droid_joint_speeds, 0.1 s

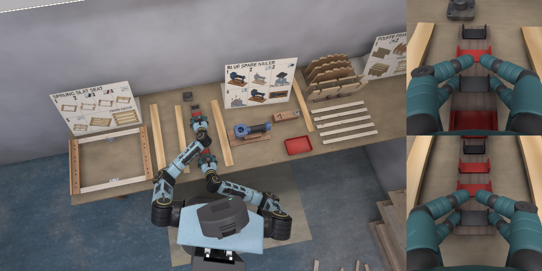R joints 21 11 -75 112 -22 -80 151, 398 88 47, 75 24 -61, 31 -95 0, 6, tips 19 -13 127, 19 9 125, -19 28 131, -19 -28 131. L joints 29 16 -43 86 -17 -70 153, 637 165 45, 77 25 -58, 31 -95 0, 5, tips 19 14 126, 19 -8 125, -19 -27 131, -19 28 131. Torso joints 705. Base. Camera 77 79 1400, 32 3 -95, 11 -99 1

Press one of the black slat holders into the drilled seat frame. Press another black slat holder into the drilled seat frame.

[0.01, -0.01, 0.02, 0.01, 0.02, -0.01, -0.02, 1.00, 0.000, -0.109, 0.052, 0.000, 0.166, 0.091, 0.000, 0.169, 0.093, 0.000, -0.170, 0.093, 0.00, 0.00, 0.00, 0.01, 0.00, 0.00, -0.01, 1.00, 0.000, 0.029, 0.022, 0.000, -0.049, 0.045, 0.000, -0.033, 0.027, 0.000, 0.031, 0.024, 0.000, 0.000, 0.000, 0.00]
